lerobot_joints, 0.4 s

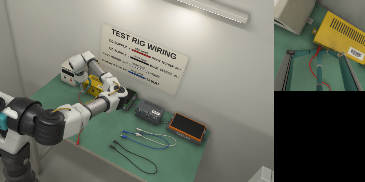R joints 75 21 -83 80 -121 81 -24, 635 -2 49, 30 -3 -95, -12 -99 -1, 4, tips 0 -16 198, 3 2 199, -4 3 198. Torso joints 391. Base. Camera -438 -610 1233, 71 18 -68, 37 -91 16
{"j1.pos": 75.2, "j2.pos": 21.0, "j3.pos": -82.7, "j4.pos": 79.7, "j5.pos": -121.0, "j6.pos": 80.9, "j7.pos": -23.5, "grip.pos": 2, "thumb_x.pos": 0.0, "thumb_y.pos": -15.9, "thumb_z.pos": 198.2, "index_x.pos": 3.3, "index_y.pos": 2.1, "index_z.pos": 199.1, "middle_x.pos": -3.6, "middle_y.pos": 2.8, "middle_z.pos": 198.3, "t1.pos": 390.8, "forward.pos": 0.0, "left.pos": 0.0, "turn_left.pos": 0.0}

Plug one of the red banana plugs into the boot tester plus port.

{"j1.pos": 75.2, "j2.pos": 21.0, "j3.pos": -82.7, "j4.pos": 79.5, "j5.pos": -121.1, "j6.pos": 80.8, "j7.pos": -23.5, "grip.pos": 13, "thumb_x.pos": 0.0, "thumb_y.pos": -24.9, "thumb_z.pos": 197.0, "index_x.pos": 11.6, "index_y.pos": 6.4, "index_z.pos": 199.0, "middle_x.pos": -13.4, "middle_y.pos": 8.1, "middle_z.pos": 199.3, "t1.pos": 390.8, "forward.pos": 0.0, "left.pos": 0.0, "turn_left.pos": 0.0}
